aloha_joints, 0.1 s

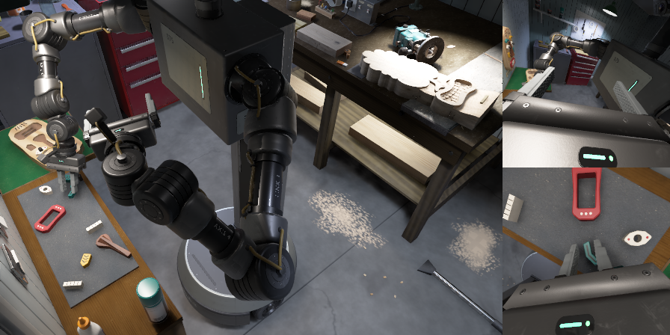R joints 75 45 -118 105 -27 -24 -86, 502 -237 47, 32 29 -90, 67 -74 0, 29. L joints 56 47 -21 126 -50 47 -83, 359 131 549, -35 -94 -7, -93 34 12, 110. Torso joints 815. Base. Camera 534 790 1056, -42 -53 -74, -79 61 0
[0.972, 0.813, -0.371, 2.202, -0.864, 0.813, -1.442, 1.00, 1.309, 0.784, -2.053, 1.838, -0.479, -0.420, -1.495, 0.26, 0.815, 0.000, 0.000, 0.000]

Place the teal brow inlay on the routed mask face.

[0.971, 0.813, -0.370, 2.202, -0.864, 0.813, -1.442, 1.00, 1.282, 0.775, -2.055, 1.811, -0.454, -0.420, -1.515, 0.26, 0.815, 0.000, 0.000, 0.000]
